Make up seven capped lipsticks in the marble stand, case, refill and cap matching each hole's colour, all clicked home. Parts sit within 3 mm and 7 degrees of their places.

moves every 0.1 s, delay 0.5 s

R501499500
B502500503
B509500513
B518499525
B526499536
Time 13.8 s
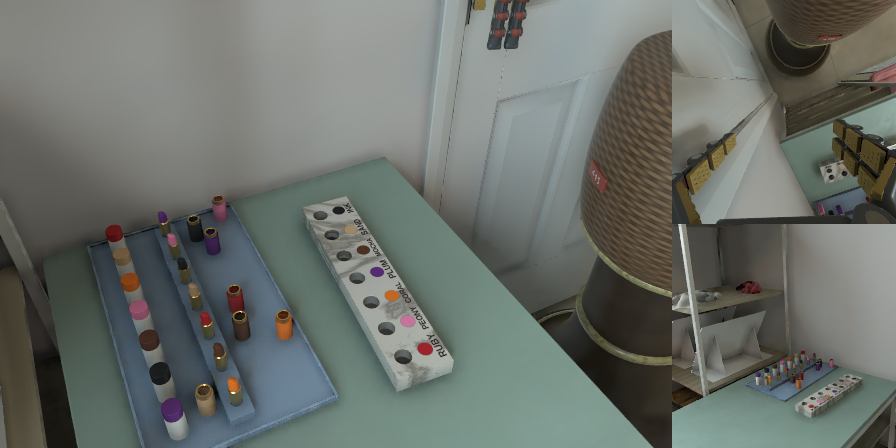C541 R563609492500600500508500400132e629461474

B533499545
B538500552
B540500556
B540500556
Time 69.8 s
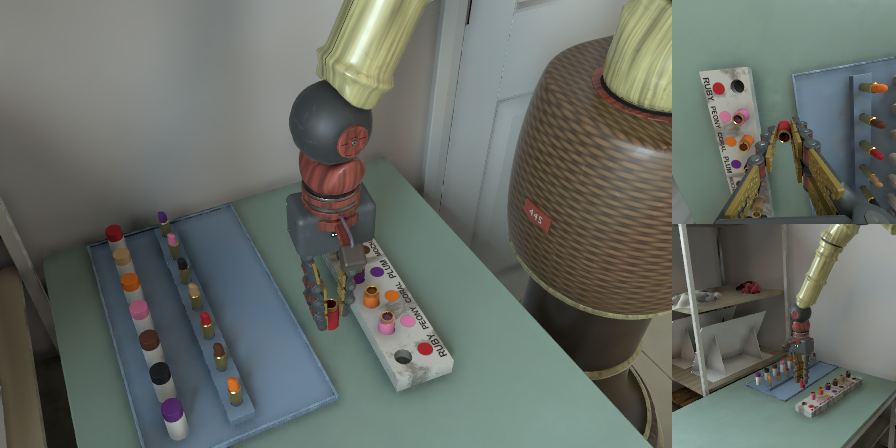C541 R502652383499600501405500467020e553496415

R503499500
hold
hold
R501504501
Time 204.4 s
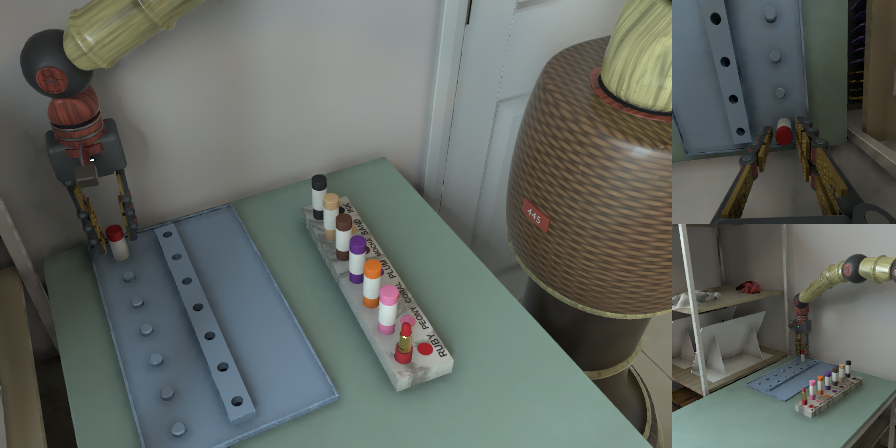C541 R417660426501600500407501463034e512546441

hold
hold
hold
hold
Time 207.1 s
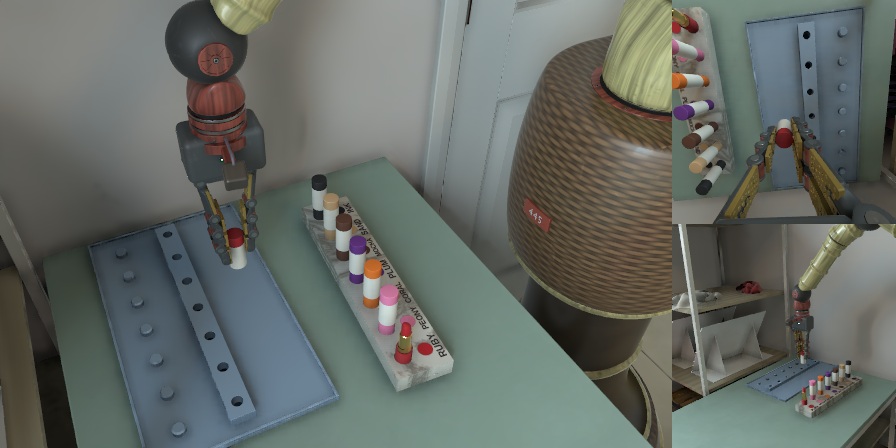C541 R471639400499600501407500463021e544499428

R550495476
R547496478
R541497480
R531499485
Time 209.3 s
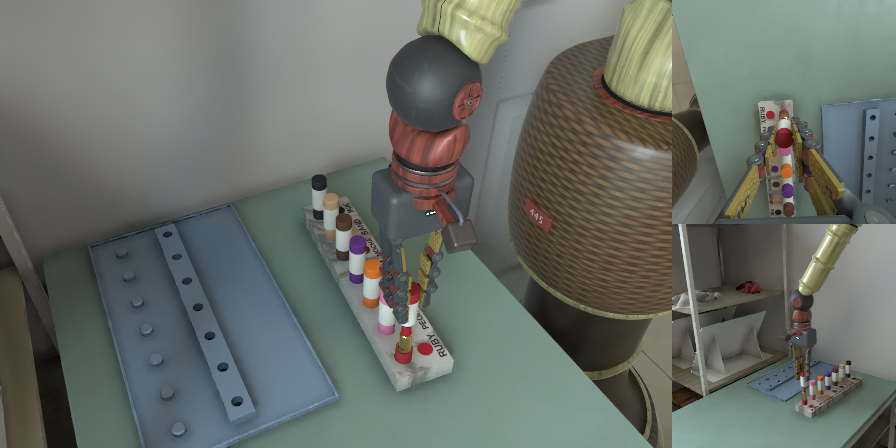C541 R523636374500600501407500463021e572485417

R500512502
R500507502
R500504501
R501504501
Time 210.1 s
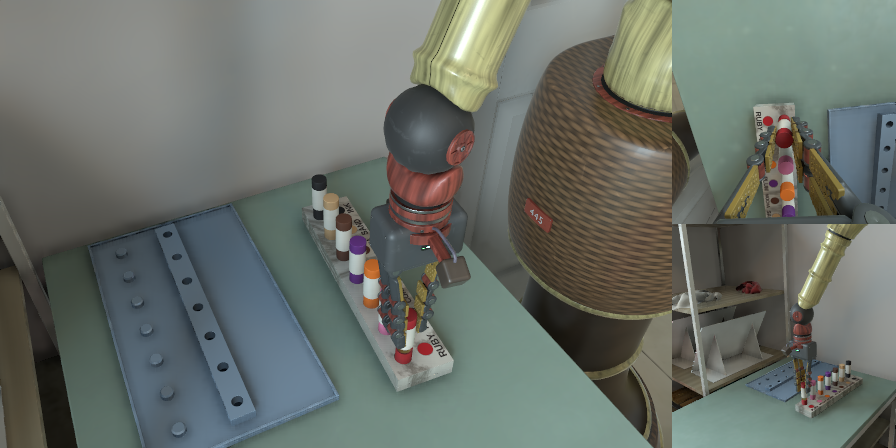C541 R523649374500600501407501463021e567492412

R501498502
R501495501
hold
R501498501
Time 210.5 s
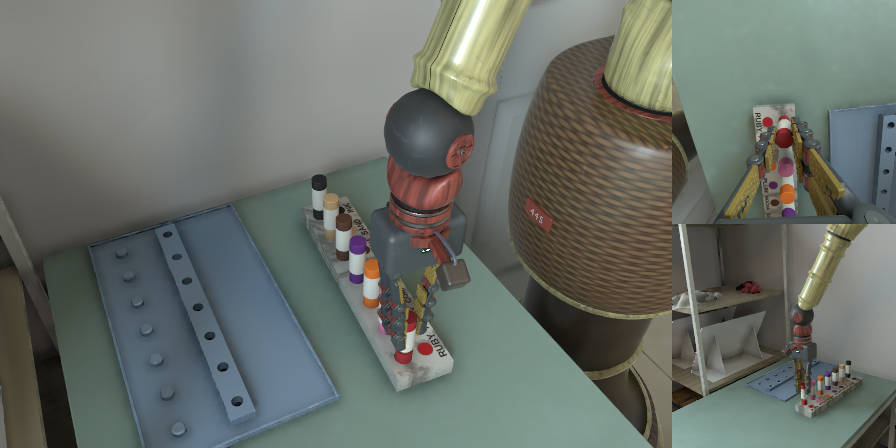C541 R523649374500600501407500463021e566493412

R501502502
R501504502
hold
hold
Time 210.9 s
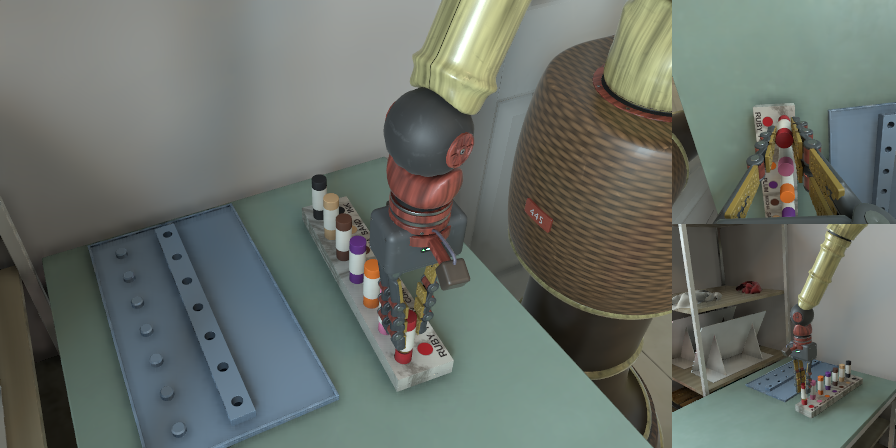C541 R523649374500600501407500463021e567492412

hold
hold
R500502501
R500505501
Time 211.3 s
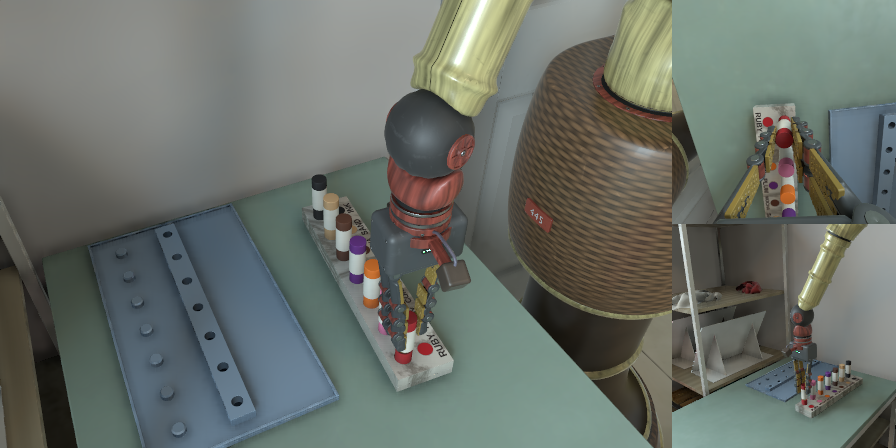C541 R523650374500600501407500463021e566493412

R501507501
R501510501
R501510502
hold
hold
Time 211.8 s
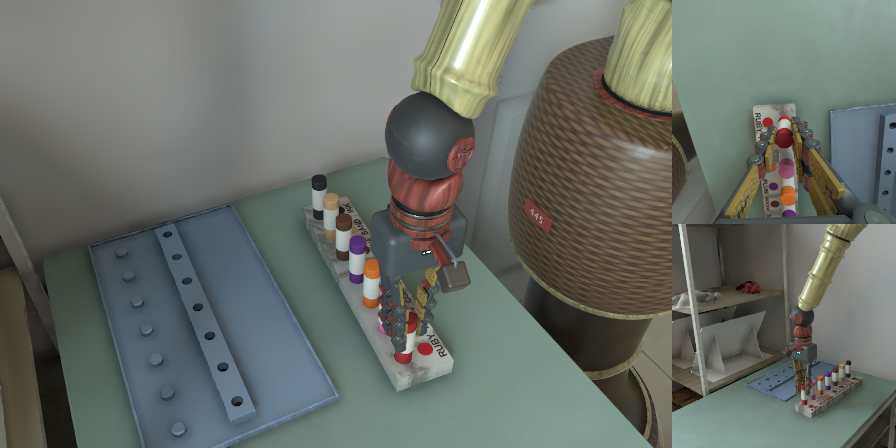C541 R523650374500600501407500463021e566493412

R502505502500500500513
R502501502
R502500502
hold
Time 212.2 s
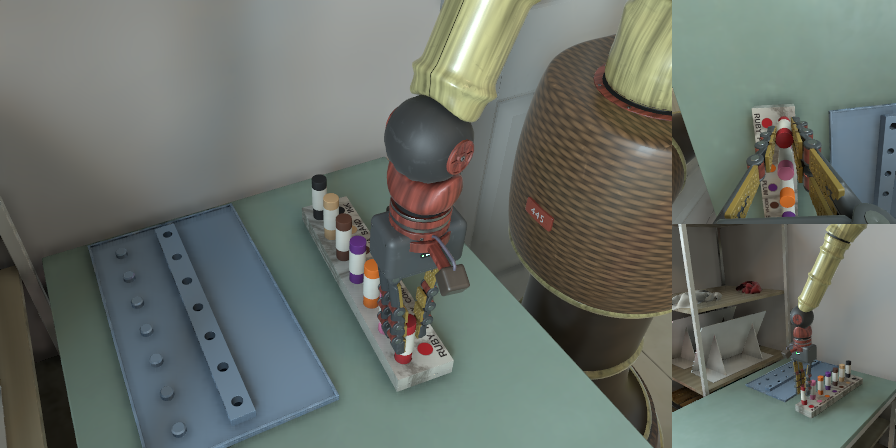C541 R523651374500600501407500463021e565494411

hold
hold
hold
hold
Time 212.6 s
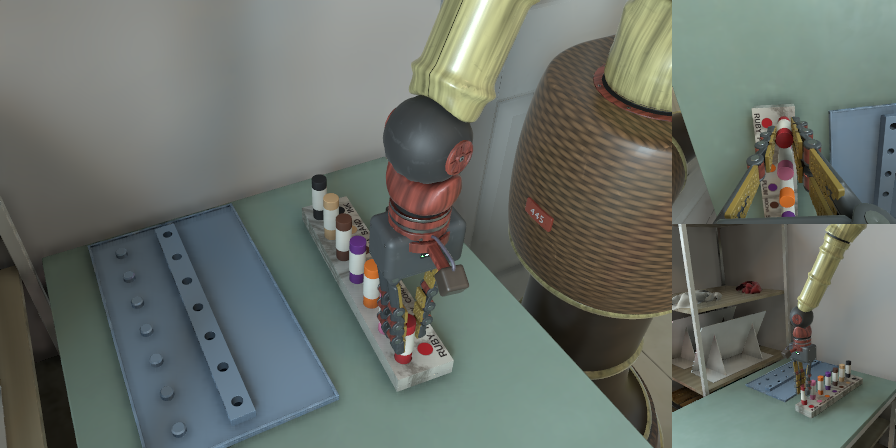C541 R523651374500600501407501463022e566494411

Re493498496
hold
hold
hold
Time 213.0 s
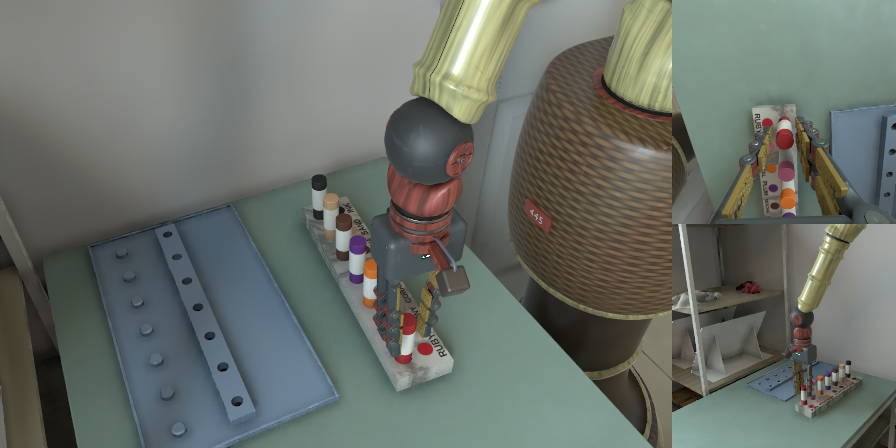C541 R523651374500600501407501463034e566494411

R501487501
R500476501
R500464501
R501461502
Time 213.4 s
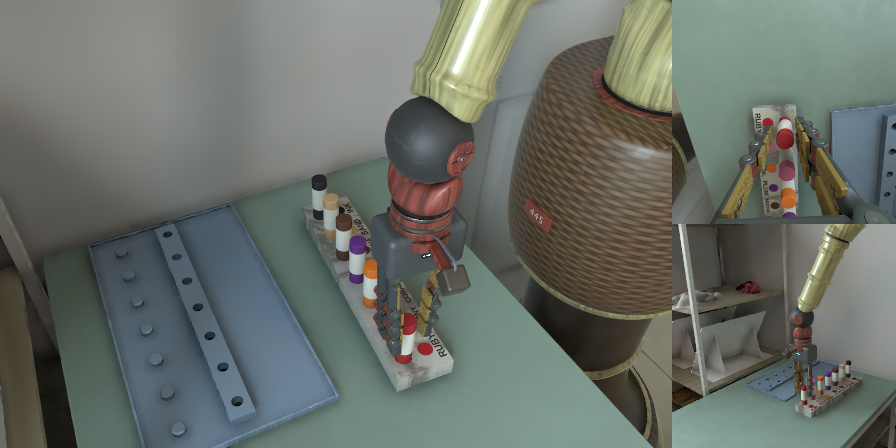C541 R523651374500600501407501463034e565493411

R500465501
R500476501
R500488501
R500495501
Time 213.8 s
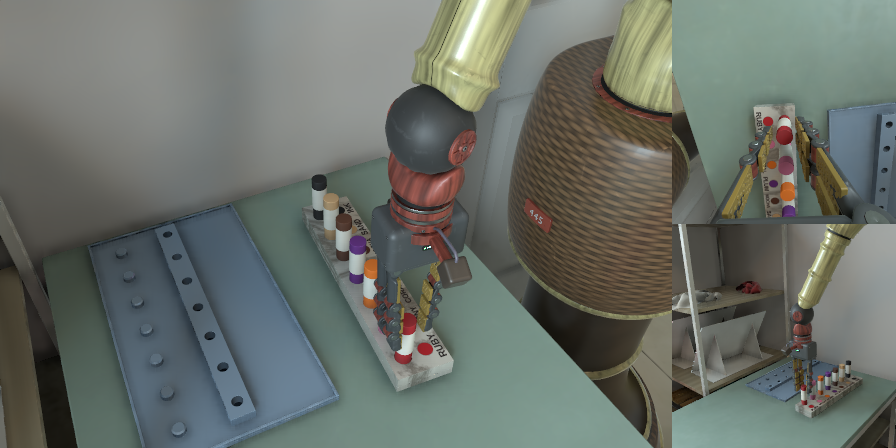C541 R523646374500600501407500463034e568490413

hold
hold
hold
hold
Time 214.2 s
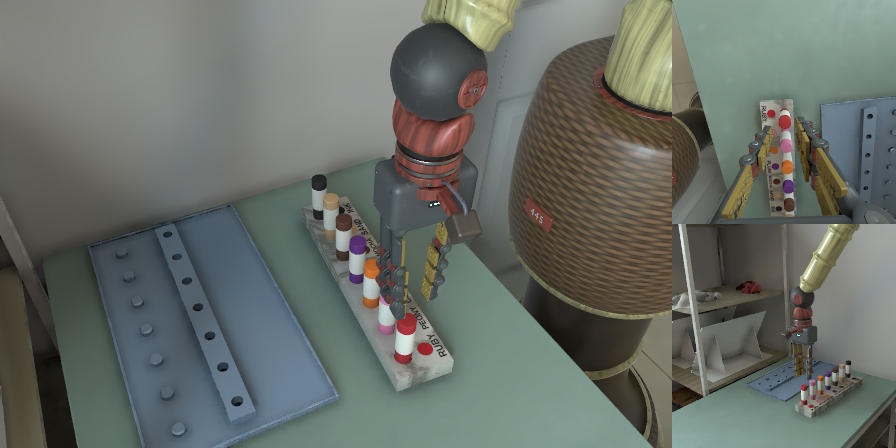C541 R523633375500600500407500463034e574483418

hold
R501499502
hold
hold
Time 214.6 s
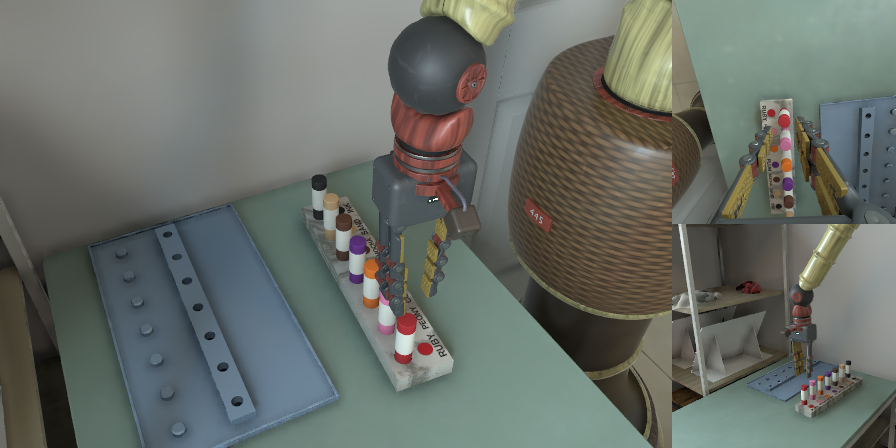C541 R523632374500600501407500463034e574482418

hold
hold
hold
hold
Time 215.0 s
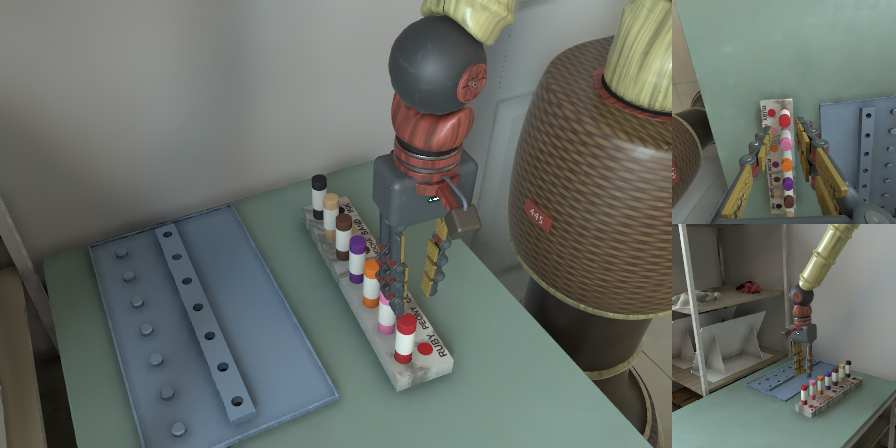C541 R523632375500600501407501463034e574482418

hold
hold
hold
hold
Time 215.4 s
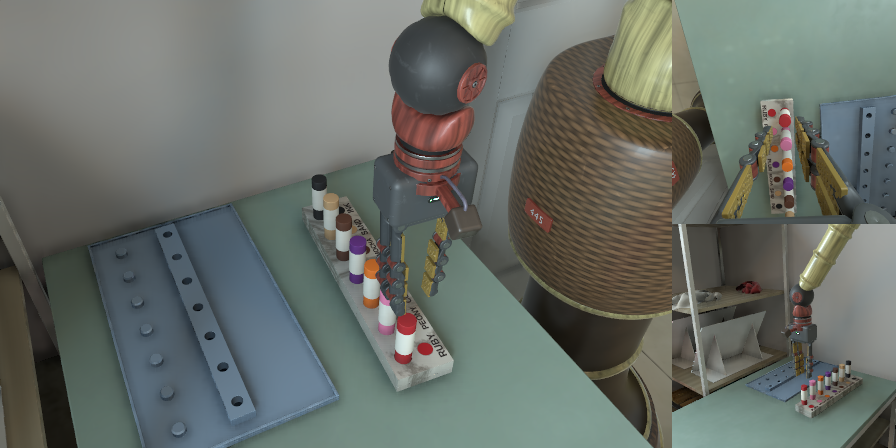C541 R523632375500600501407501463034e574482418

done
